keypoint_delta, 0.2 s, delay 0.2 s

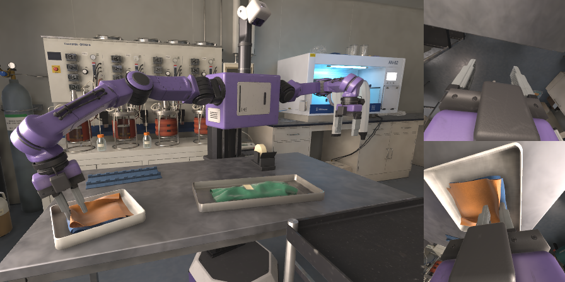R -349 291 542, 21 97 15, -78 26 -57, 24. L 606 168 1028, 0 100 0, -29 0 96, 80. Base. Camera 330, 0 20 98, 100 0 0

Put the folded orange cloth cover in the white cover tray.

R500490505489507493479502486 L500500500 B500500500
